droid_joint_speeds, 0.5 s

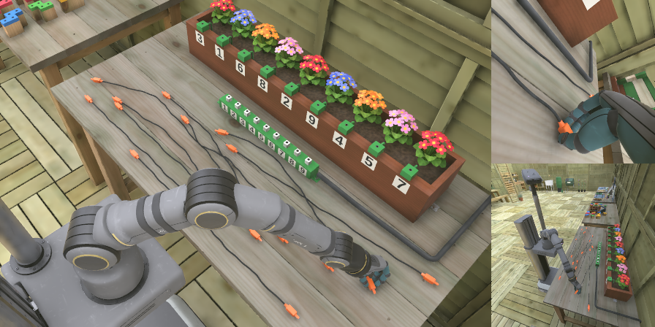R joints 40 54 -2 80 16 6 -38, 507 -385 14, -8 -23 -97, 93 -38 1, 12, tips 13 28 105, 18 53 106, 3 52 106. Torso joints 565. Base. Camera -2 -494 1035, 41 45 -79, 74 -67 0

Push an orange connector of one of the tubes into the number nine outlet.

[-0.07, -0.28, -0.03, 0.28, 0.13, -0.12, 0.17, 1.00, 0.002, 0.022, -0.006, -0.001, -0.011, -0.003, 0.001, -0.008, -0.003, 0.000, 0.000, 0.000, 0.000]
